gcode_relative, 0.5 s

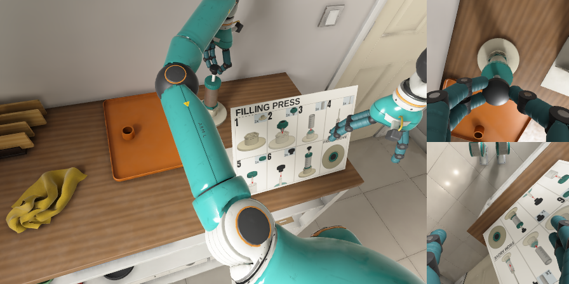R 368 41 298, 0 0 -100, 0 100 0, 126, tips 0 -75 146, 12 74 147, -12 74 147. L 534 497 228, 1 2 -100, -48 -88 -2, 25, tips 0 21 145, 12 -19 146, -12 -22 146. Base. Camera -133 254 772, 57 18 -80, 42 -90 9

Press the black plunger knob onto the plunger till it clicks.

T1 G91 G1 X0.5 Y0.1 Z-0.5
T2 G91 G1 X0.3 Y0.0 Z6.7 A0.0 B-0.5 C0.1 S9.7
T2 M100 (thumb) 0.0 -3.2 -2.1
T2 M100 (index) 0.0 1.2 -1.2
T2 M100 (middle) 0.0 0.2 1.2
